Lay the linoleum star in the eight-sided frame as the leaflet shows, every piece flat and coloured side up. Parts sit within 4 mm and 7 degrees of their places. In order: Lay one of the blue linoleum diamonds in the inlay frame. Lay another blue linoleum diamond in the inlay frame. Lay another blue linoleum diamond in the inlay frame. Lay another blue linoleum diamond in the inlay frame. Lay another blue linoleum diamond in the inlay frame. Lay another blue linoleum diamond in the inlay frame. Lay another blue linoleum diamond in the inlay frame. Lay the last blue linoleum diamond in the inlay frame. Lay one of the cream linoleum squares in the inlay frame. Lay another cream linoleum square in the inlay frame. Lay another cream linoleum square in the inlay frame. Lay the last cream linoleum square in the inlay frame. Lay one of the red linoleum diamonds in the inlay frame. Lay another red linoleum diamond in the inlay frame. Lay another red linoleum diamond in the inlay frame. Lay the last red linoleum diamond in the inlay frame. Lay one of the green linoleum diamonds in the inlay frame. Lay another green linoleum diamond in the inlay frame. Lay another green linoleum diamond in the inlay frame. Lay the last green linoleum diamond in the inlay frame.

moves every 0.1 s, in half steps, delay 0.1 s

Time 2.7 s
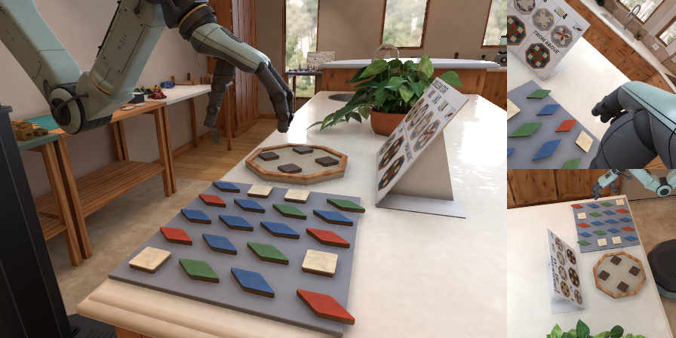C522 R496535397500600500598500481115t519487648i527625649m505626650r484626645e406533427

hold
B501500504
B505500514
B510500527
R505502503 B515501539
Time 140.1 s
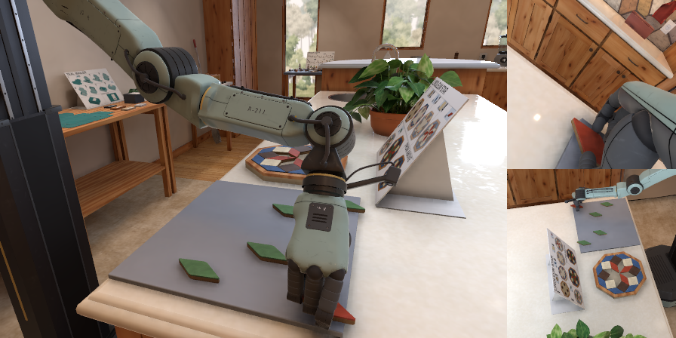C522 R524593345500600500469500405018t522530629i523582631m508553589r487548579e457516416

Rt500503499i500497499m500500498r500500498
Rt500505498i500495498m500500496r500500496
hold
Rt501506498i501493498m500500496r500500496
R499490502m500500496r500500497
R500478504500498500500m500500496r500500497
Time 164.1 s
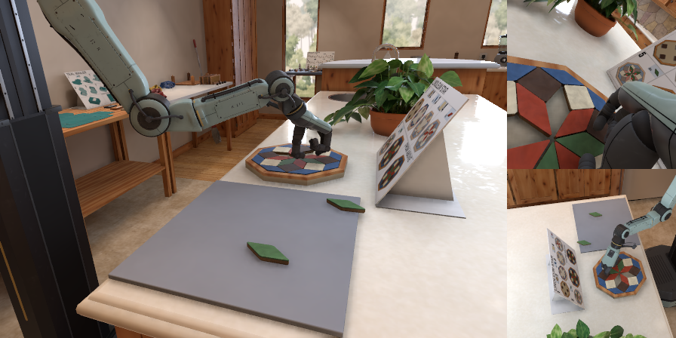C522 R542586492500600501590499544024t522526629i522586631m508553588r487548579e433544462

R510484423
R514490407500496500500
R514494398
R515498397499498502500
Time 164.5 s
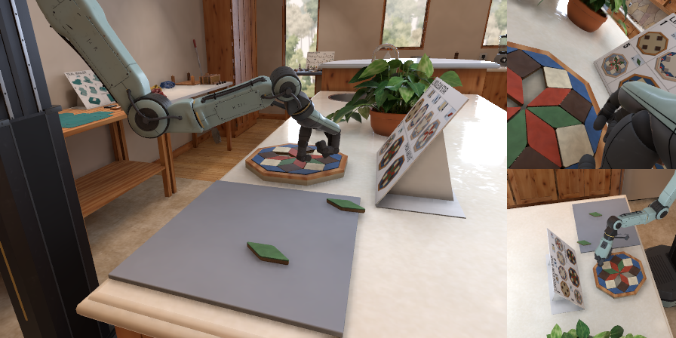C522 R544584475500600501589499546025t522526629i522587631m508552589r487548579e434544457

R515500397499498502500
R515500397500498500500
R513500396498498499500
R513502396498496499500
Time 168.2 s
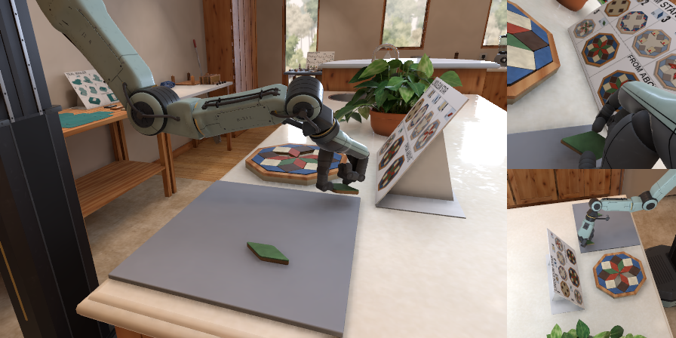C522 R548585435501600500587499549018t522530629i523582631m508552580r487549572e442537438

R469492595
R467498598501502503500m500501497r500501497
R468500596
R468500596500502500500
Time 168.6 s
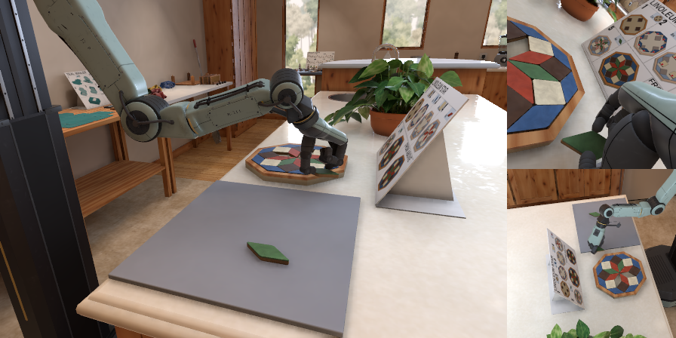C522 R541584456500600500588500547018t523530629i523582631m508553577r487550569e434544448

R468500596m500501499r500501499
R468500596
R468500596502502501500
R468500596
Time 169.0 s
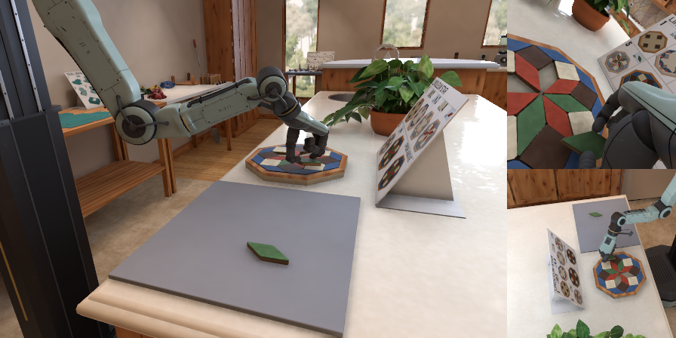C522 R533584480500600500589500546019t523530629i523582631m508554576r487551567e425548458

R468500596
R468502596500502500500
R467504594
R471506582
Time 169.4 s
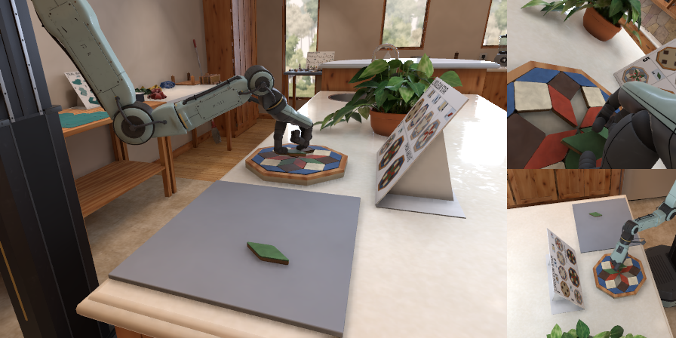C522 R527584499500600499590500544019t523530629i523582631m508554576r487551567e421550463

R479508568502502501500
R486510547
R490508527
R494506511
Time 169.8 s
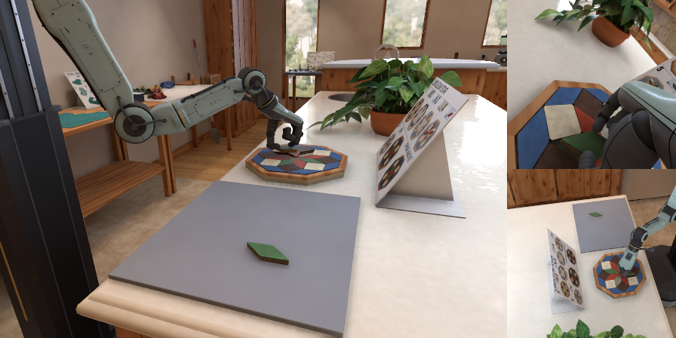C522 R522586512500600500590500543019t523530629i523582631m508554576r487551567e419550467

R498502504
hold
hold
R501504498501500498500
R499510497
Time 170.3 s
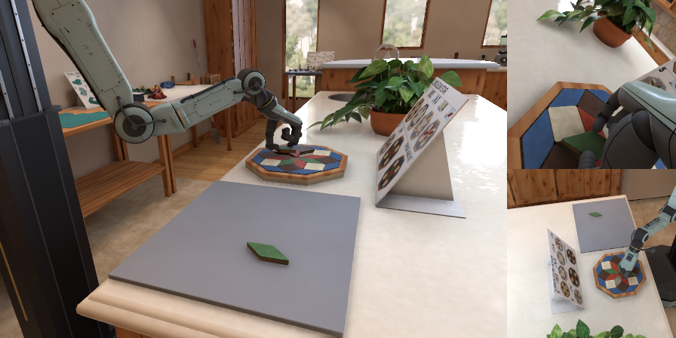C522 R522586513500600500590500544019t523530629i523582631m508554576r487551567e418550467

R498514499
R500514500
R500510500
R500508500t500505498i500495499
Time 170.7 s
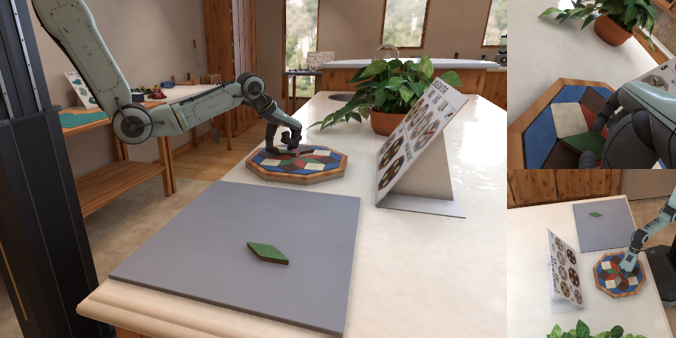C522 R522589513500600500590499544019t523530629i523582631m508554576r487551567e417550467

Rt500502499i500498499
Rt500499500i500501500
hold
Rt500498500i500502500
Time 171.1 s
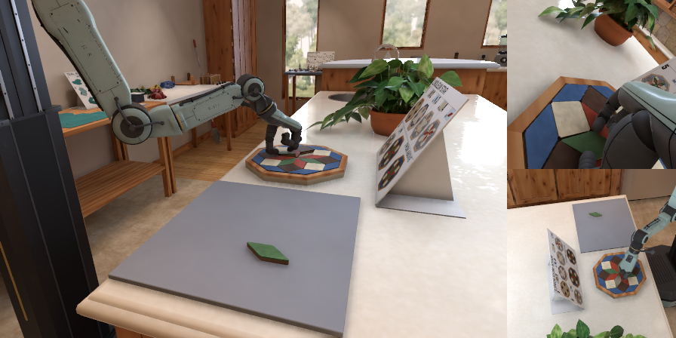C522 R522590513501600500590499544020t522529629i523582631m508554576r487551567e417551467

Ri500502500m500499505r500499504
Rm500498508r500499506
Rm500498509r500499507
Rm500500507r500499507
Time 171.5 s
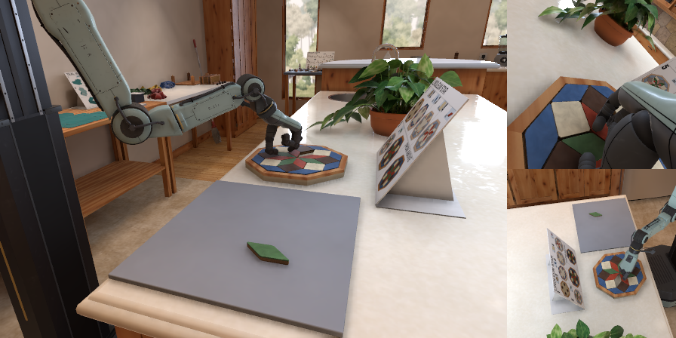C522 R522590513501600500590499544021t522528629i523584631m508552582r487550572e417551467

R499492497m500501506r500499506
R498484495t500499500i500502500r500499504
R498480483t500498500i499503500r500499502
R496478466m500500501r500499501
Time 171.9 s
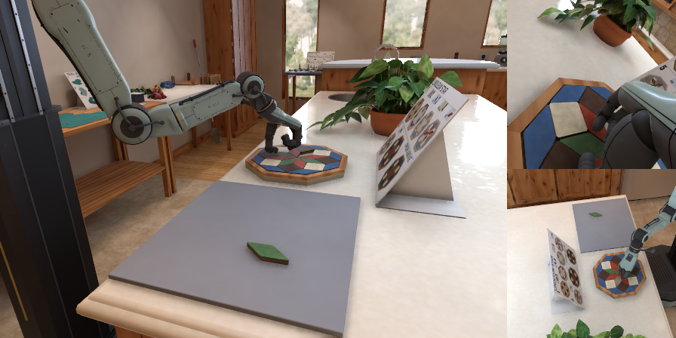C522 R521587511501600501590499543023t522527629i523586631m508553589r487549579e417551466

R491480441
R489484419
R487492402499498502500
R487496395
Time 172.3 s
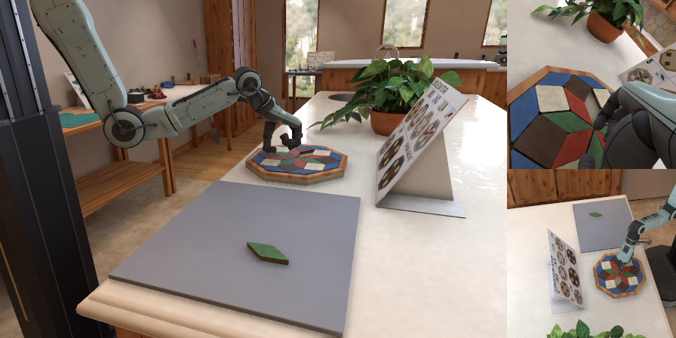C522 R520584497501600501590499544025t522526629i522587631m508553589r487548579e414552463

R487498395
R487500393500498500500
R486502392
R486500392
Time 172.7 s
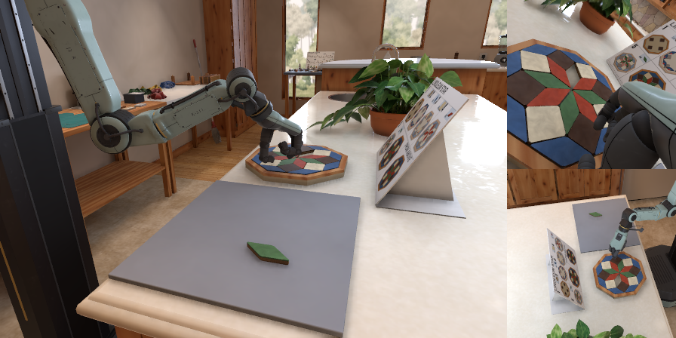C522 R517584473501600501589499545025t522526629i522587631m508553589r487548579e410553456

R486498392
R486500392
R486502392497498501500
R486500392
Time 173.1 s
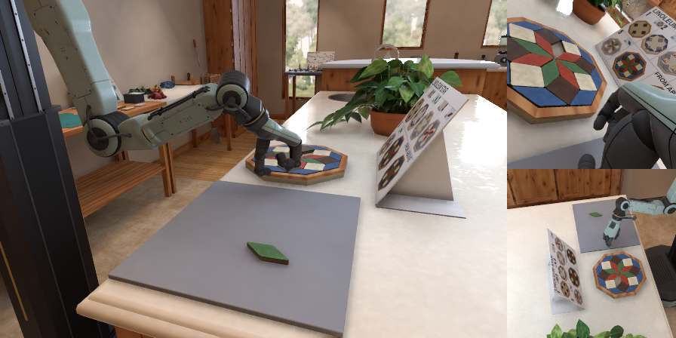C522 R513583449501600501589499546025t522526629i522587631m508553589r487548579e409553451

R487500393499498502500
R487500393
R486500392
R486500392
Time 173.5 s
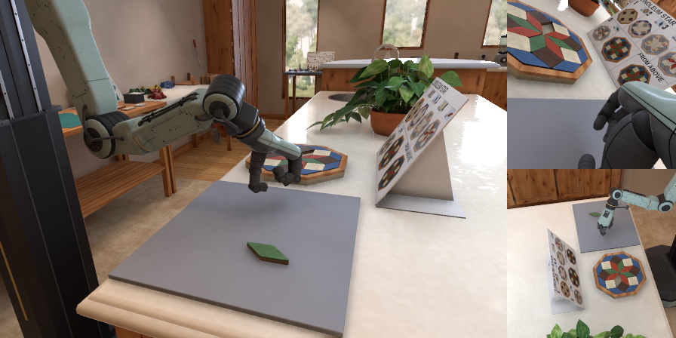C522 R510583425501600501588499547025t522526629i522587631m508553589r487548579e411552444

R487500393
R485500394497498501500
R486500392
R487504395
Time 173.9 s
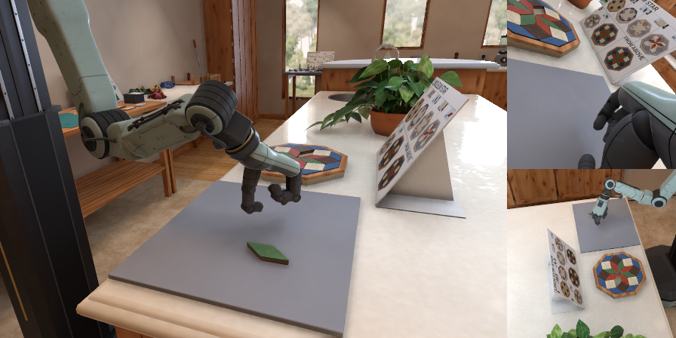C522 R507584401501600501588499548025t522526629i522587631m508553589r487548579e416549434

R489506407500498500500
R491508425
R494508449
R495508472
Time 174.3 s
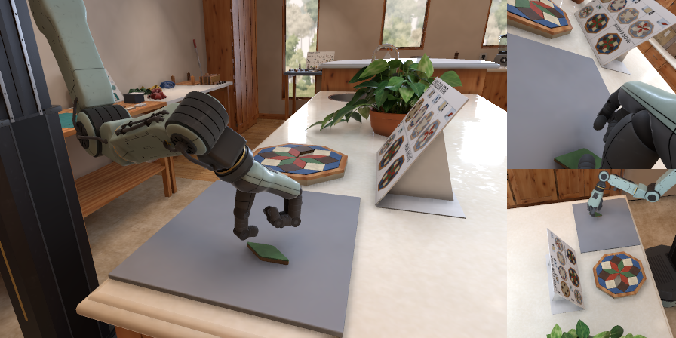C522 R504585381501600501587499549025t522526629i522587631m508553589r487548579e420544421

R497504489
hold
hold
R501514503497500501500
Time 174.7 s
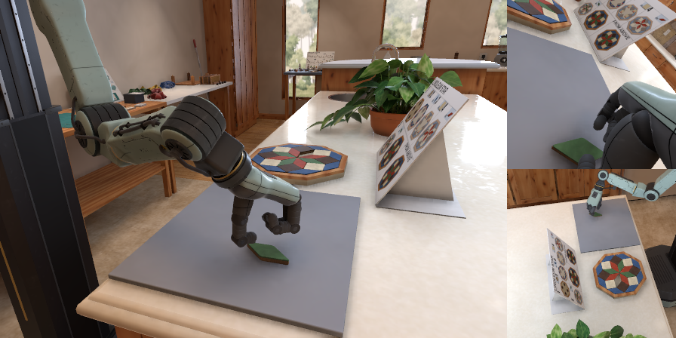C522 R504586379501600501587499549025t522526629i522587631m508553589r487548579e420543420

R499528502
R499530502499500502500
R499524502t500502500i500498500
R500518500t500502499i500498499
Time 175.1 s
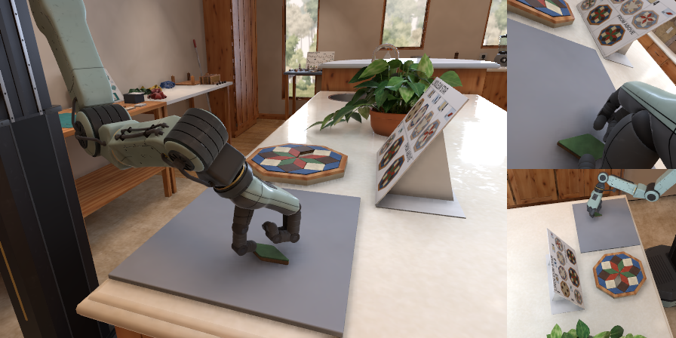C522 R504592380500600500587500549024t522526629i522587631m508553589r487548579e420544421

R500512500t500505499i501496499m500500497r500501498
R500506500t500500499i500499500m500500501r500500501
Rt500501500i500498500m500500499r500500499
Rt500499500i500501500m500500502r500500501
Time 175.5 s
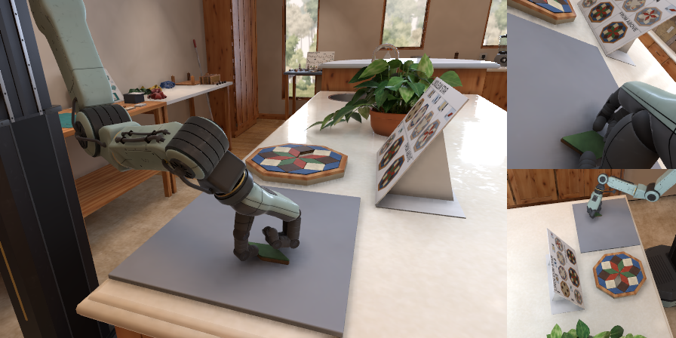C522 R504594380500600500587500549020t522529628i523584630m508553589r487548579e420544421

Ri500499500
Rt500503500i501495500r500500501
Rt500504500i500495500
Ri501495500
Rt500501499i500499499m500500499
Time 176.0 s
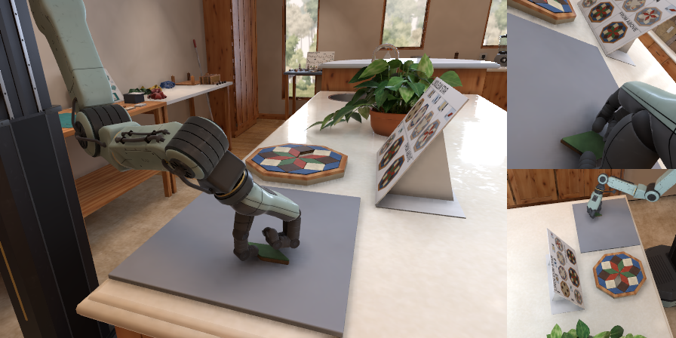C522 R504594380500600500587500549019t522529629i523582631m508553590r487548580e420544421

Rt500503499i500497499m500500497r500500498
Rt501506498i501495497m500499496r500500496
Ri501495498m500500496
R500498500i501494498m500500496r500500496
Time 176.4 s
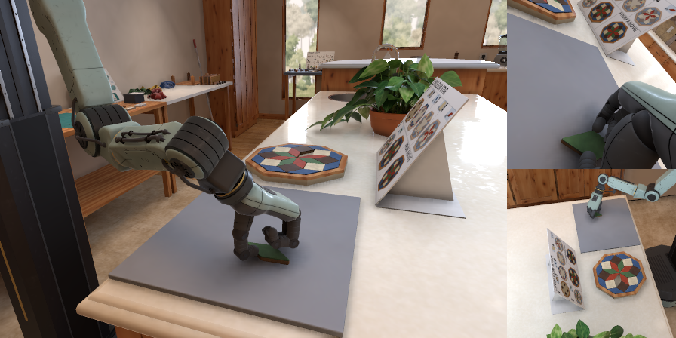C522 R504594380500600500587500549018t522530629i523582630m508552586r487549577e420544421

R500488500500502500500t500506498m500500496r500500497
R503476504500504500500m500500496r500500497
R505468516500510500500m500500496r500500497
R507466533500520500500
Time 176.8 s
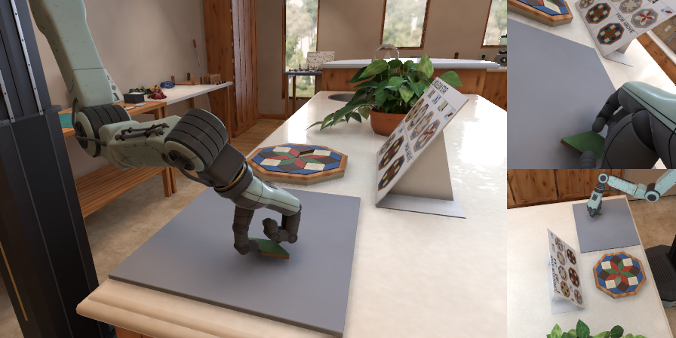C522 R504589381500600500589500545018t522530629i523582630m508552581r487549573e419545423

R513470555500526500500m500500496r500501497
R521478575500530500500
R527486589500532500500
R527494597500530500500m500501498r500501498
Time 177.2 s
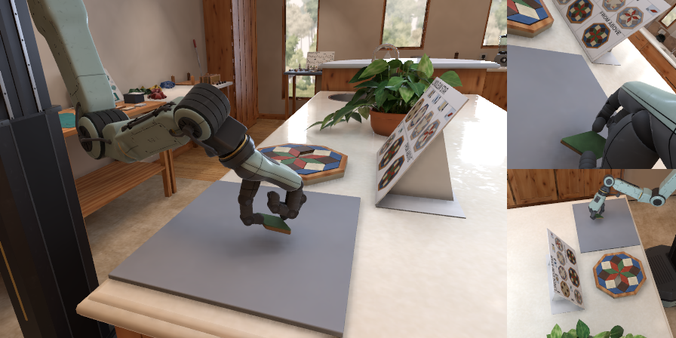C522 R509584397499600499597501524018t522530629i523582630m508552577r487550570e414550434

R526498598500530500500
R528498599500532500500
R528500599501532498500m500501500r499502499
R527500601501530498500
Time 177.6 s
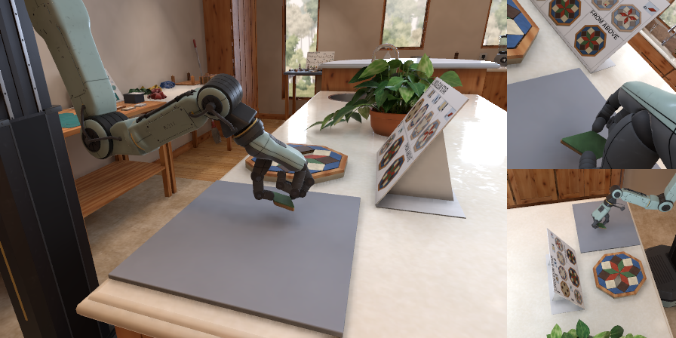C522 R514583416499600499600501502019t522530629i523582630m508553576r487550568e411552443

R527500601500530500500
R528500599500532500500
R529500598501532498500
R528500599501530498500
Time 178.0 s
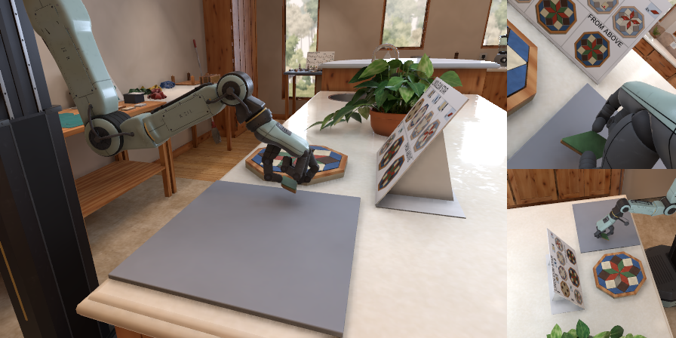C522 R521583441499600499597501475019t522530629i523582631m508554576r486552567e410553453

R528500599501530498500
R528500599503532499500
R528500599502532501500
R528500599500530500500
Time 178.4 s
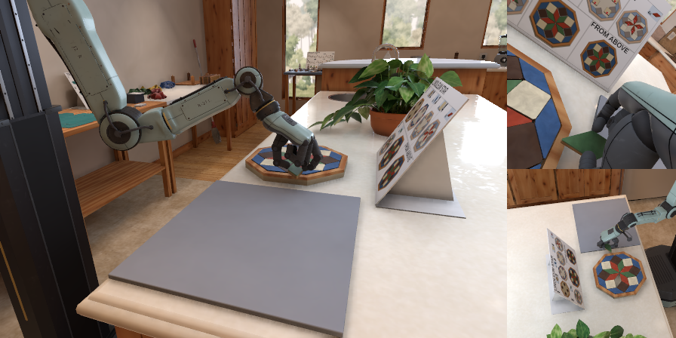C522 R527584463499600500588500453019t522530629i523582631m508554576r486552567e417551461

R528500599500530500500
R528500599502532501500
R528498599503532499500
R527498597500530500500
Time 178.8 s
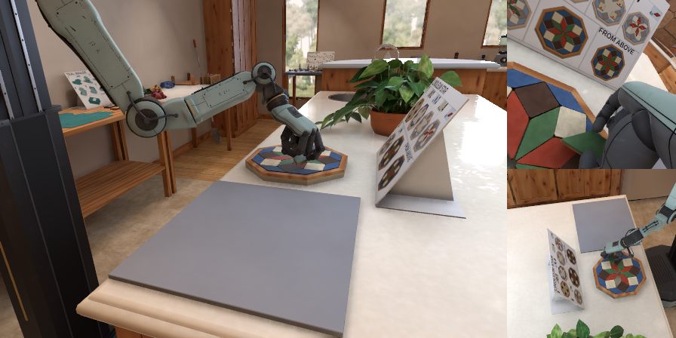C522 R533584485499600500574500433019t522530629i523582631m508554576r486552567e430545473

R526500594500530500500
R526502591500528500500
R522506580502528501500
R518506567502528501500
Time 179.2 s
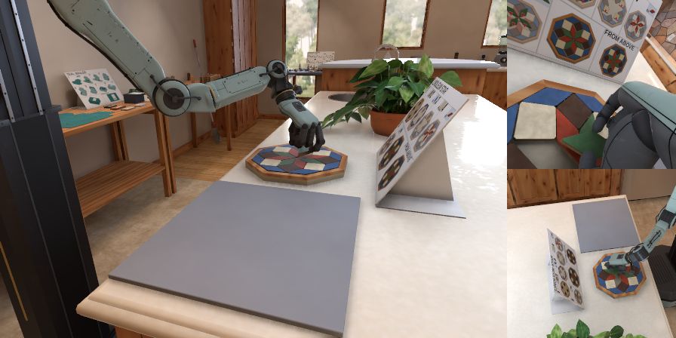C522 R539585505499600500557500418019t522530629i523582631m508554576r486552567e443533487

R514506549500524500500
R510506533501518498500
R504506518501512498500
R502502505
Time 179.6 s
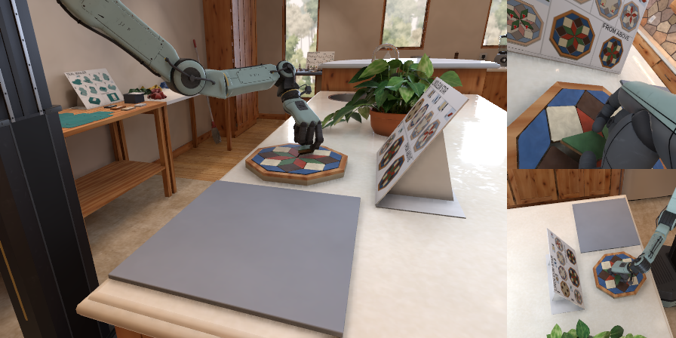C522 R541586514500600500544500410019t522530629i523582631m508554576r486552567e450523495

R500500500502500501500
hold
hold
R501506498500502500500
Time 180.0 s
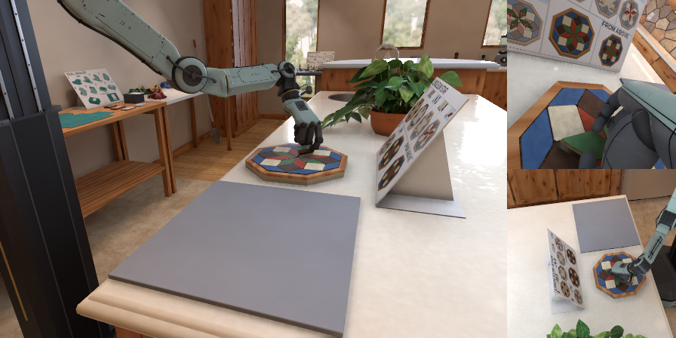C522 R541586514499600500544501410019t522530629i523582631m508554576r486552567e450523495

R501514498
R501516498498502499500
R500514500
R500510500
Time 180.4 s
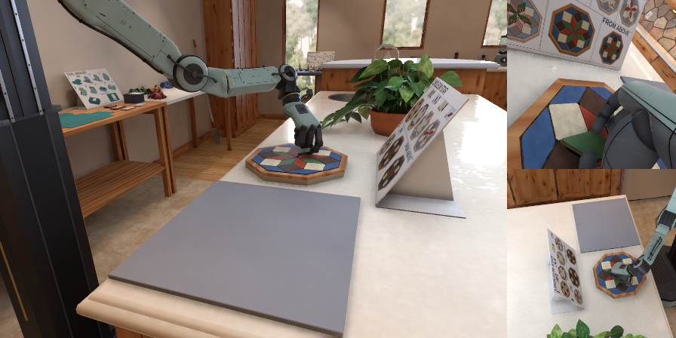C522 R541589514500600500542500409019t522530629i523582631m508554576r486552567e451521496

R498508499t501505498i501495498
R498506499t500502500i500498500
Rt500499500i500501500
hold
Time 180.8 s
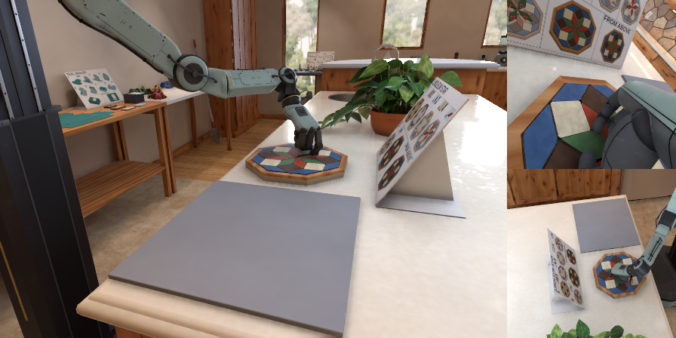C522 R541590513500600500542500409019t522530629i523582631m508554576r486552567e451521496

Rt500499500i500502500
Rt500498500
R500498500i500502500
R498490499t500499500
R496480498500498500500m500499503r500499502
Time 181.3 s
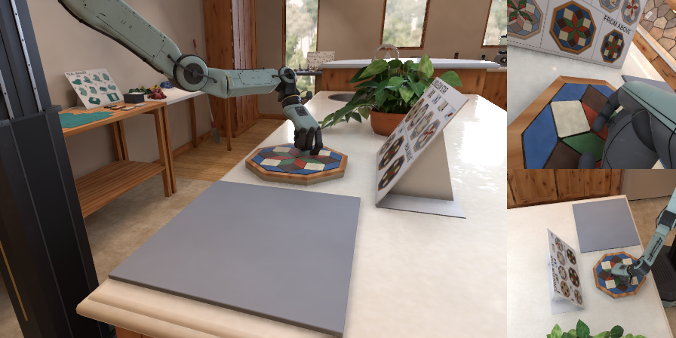C522 R541590514500600500542500409022t522528629i523584630m508554576r486552567e451522495

R489470494500490500500m500499507r501497507
R480460491500484500500t500499500i499502500r501497508
R466460486500484500500t500496500i499505500m500500507r501498508
R459460483500484500500t498492505i498508505m500500507r500499505
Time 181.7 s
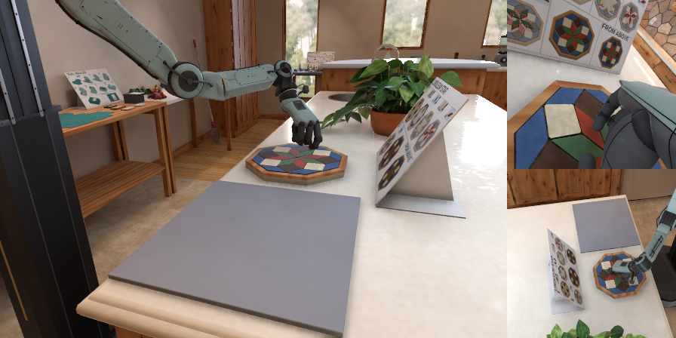C522 R539584512500600500548500412022t522527629i523585630m508553582r487549573e446527493

R457462483500482500500t496490510i498507508m500499506r500500504
R451460480502482501500t497490514i498510514
R443458478499480502500t499491514i499510515
R438458476499480502500t503490510i500508510
